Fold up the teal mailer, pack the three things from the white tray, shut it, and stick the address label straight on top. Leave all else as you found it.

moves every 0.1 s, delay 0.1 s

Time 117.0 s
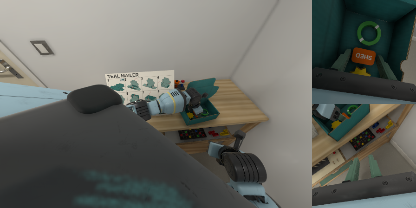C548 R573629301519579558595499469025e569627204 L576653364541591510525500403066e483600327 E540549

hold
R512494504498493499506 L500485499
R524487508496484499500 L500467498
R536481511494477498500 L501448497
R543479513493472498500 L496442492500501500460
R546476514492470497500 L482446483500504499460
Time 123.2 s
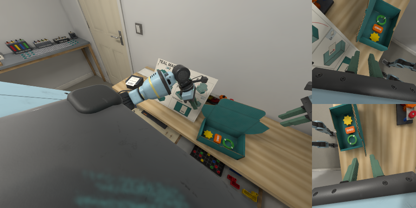C548 R635597313473595515550500586031e611563240 L561614350551583477462498407024e465595338 E540549

L511498505500507498500
hold
L500500500
hold
hold
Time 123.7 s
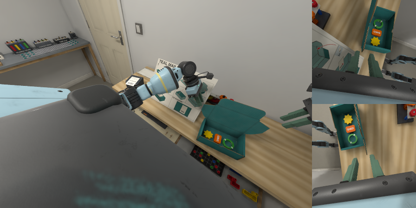C548 R636597312473595515551500586031e612564239 L567613353551581471451499413024e473591338 E540549

hold
R497509502500501500500 L503506498
R495520505 L507512496500499500500
R493530507500501500500 L511518494
R492533507500502500500 L514520493500499500500
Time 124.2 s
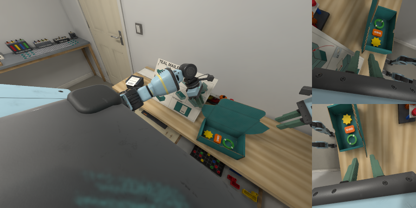C548 R634603313473595516551500586031e611566239 L569616352551581471452499413024e473592338 E540549

R493530506 L512518493500499500500
R495521505 L508512495
R497510503 L504506498500499500500
hold
hold
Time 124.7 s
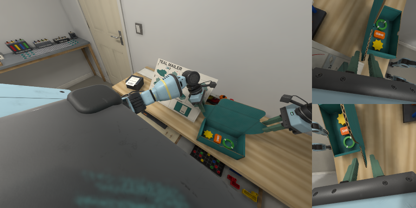C548 R631614316474595516553500585031e608572240 L573623349551581472453499412024e477595335 E540549

R500500500500500500470 L500500500500500500476
hold
hold
hold
hold
hold
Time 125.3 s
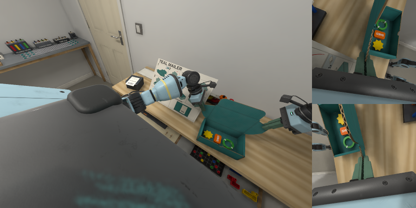C548 R631615316474595516553500585002e608572240 L573623349551581472453499412002e477595335 E540549

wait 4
L500499500
hold
hold
hold
R498500497500511500500 L499500496500490499500
R496500494500522500500 L498500493501479500500
R493501492500531500500 L497500488501469500500
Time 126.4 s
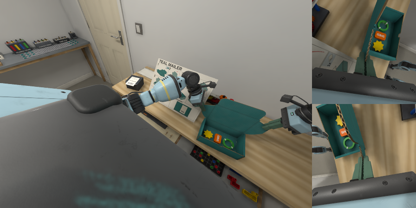C548 R631614315475595519561500579002e609574238 L573623348554581477462500408002e475596334 E540549

R491501493500538500500 L498500486500462500500
R489501494499543500500 L500501484500457500500
R487501495499544500500 L503501484500456500500e512522473
R487501497499545500500 L506500484500455501500
R486501500500546500500 L509500484501454501500
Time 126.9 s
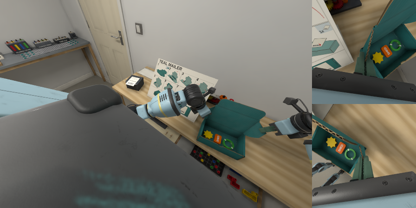C548 R627614312493595530597500525002e608590227 L572623341557581515526500403002e471607325 E540549

R486502502501544500500 L510500486501456500500
R487502503502540500500 L510501487502460499500
R488503501504534499500 L509502488504467497500
R489504499507526498500 L507503489507475495500
R489507494512516495500 L503506490511484492500
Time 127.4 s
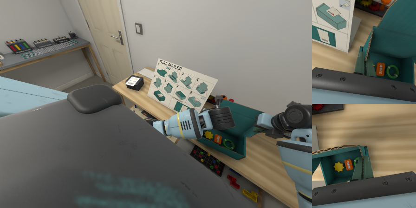C548 R619615312520593531584500446002e599599228 L577623334530578556588500453002e490611308 E540549

R489510490516508492500 L500508490515492490500
R490513487519502490500 L497510491519498489500
R491515487519499489500 L496512492520501489500e477513499
R492516488518497488500 L496512493520504491500
R493515489515496489500 L496512494518505492500
